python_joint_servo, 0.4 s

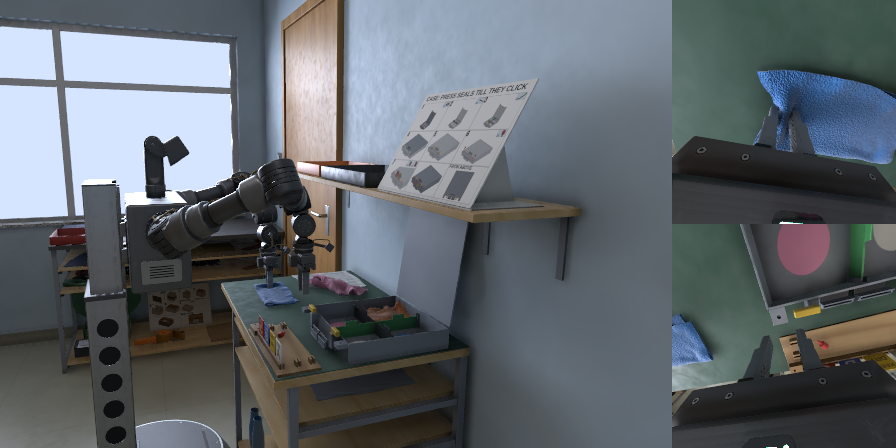R joints 127 39 -125 121 -67 18 -10, 458 -291 911, 0 0 -100, -6 -100 0, 34. L joints 105 22 -117 113 -60 4 -3, 470 139 800, 0 -9 -100, -5 -100 9, 16. Torso joints 615. Base. Camera -53 -1699 1381, 40 90 -17, 92 -40 1
right.servo_j([2.208, 0.688, -2.190, 2.110, -1.163, 0.318, -0.176])
right.gripper.move(0.034)
left.servo_j([1.826, 0.379, -2.040, 1.977, -1.051, 0.078, -0.056])
left.gripper.move(0.016)
torso.move(0.615)
base.move(0.000, 0.000, 0.000)

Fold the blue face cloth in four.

right.servo_j([2.208, 0.687, -2.191, 2.107, -1.163, 0.319, -0.178])
left.servo_j([1.818, 0.377, -2.038, 1.974, -1.045, 0.073, -0.056])
left.gripper.move(0.011)
